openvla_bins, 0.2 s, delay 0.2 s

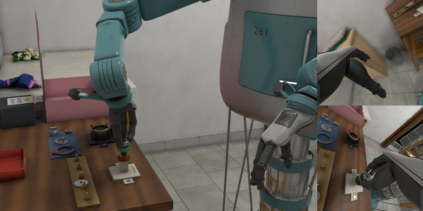R -89 85 997, 0 95 33, 29 -31 90, 28, tips 16 25 124, 24 68 126, 5 68 125. L 241 140 835, 0 94 33, 75 -22 63, 96, tips 15 12 123, 21 -106 124, 4 -106 125. Camera 1306, 0 -94 -33

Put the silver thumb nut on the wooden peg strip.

128 129 128 128 183 147 86 128 128 128 128 128 128 128 128 128 128 128 128 128 128 128 255 128 128 128 128 128 128 128 128 128
